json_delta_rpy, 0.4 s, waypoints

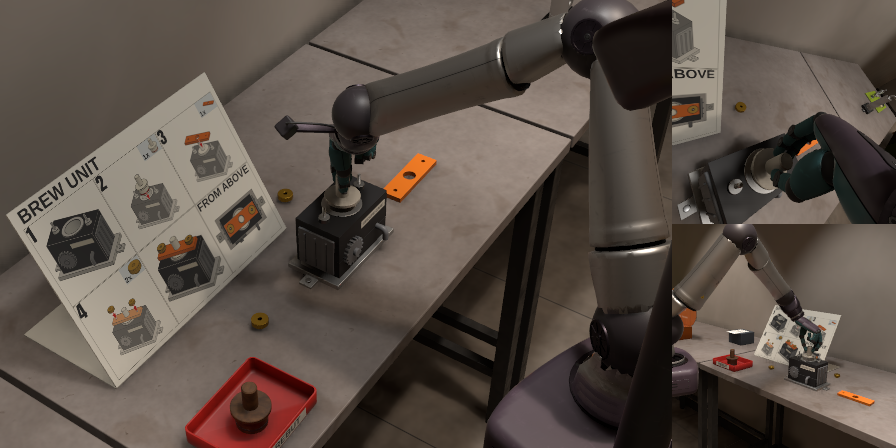R 619 19 147, 0 0 -100, 83 -56 0, 13, tips 15 33 124, 24 62 125, 6 61 125, -10 43 56, -22 42 51. Base. Camera -381 792 1167, 60 -45 -66, -61 -79 0

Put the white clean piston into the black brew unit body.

{"arm": {"position": {"x": -0.3, "y": 0.3, "z": -11.8}, "grip": 0.00, "thumb": {"thumb_x": 1.0, "thumb_y": 16.7, "thumb_z": -5.0}, "index": {"index_x": -2.0, "index_y": -10.2, "index_z": -3.1}, "middle": {"middle_x": 0.0, "middle_y": -8.3, "middle_z": -3.3}, "ring": {"ring_x": -0.1, "ring_y": 0.3, "ring_z": -0.2}, "little": {"little_x": 0.4, "little_y": 0.0, "little_z": 0.0}}, "base": {"forward": 0.1, "left": 0.0, "turn_left": 0.0}}
